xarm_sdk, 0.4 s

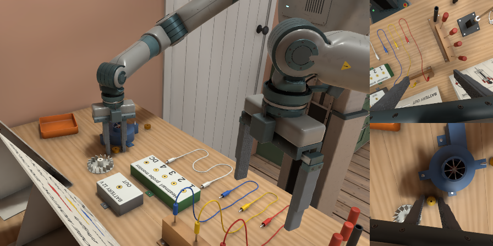R 687 -157 815, 0 0 -100, -100 7 0, 40. L 579 428 1037, 0 0 -100, 0 100 0, 128. Base. Camera 915 746 1396, -42 -78 -46, -89 45 5
right.set_servo_cartesian([686.7, -157.3, 814.8, 180.0, 0.0, -94.1])
right.set_gripper_position(265)
left.set_servo_cartesian([578.6, 427.9, 1036.5, -179.9, -0.1, 180.0])
left.set_gripper_position(850)
base.move(0.0, 0.0, 0.0)

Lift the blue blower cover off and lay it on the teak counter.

right.set_servo_cartesian([686.7, -156.3, 829.4, 180.0, -0.1, -99.9])
right.set_gripper_position(266)
left.set_servo_cartesian([578.9, 428.3, 1036.1, -179.9, -0.1, 180.0])
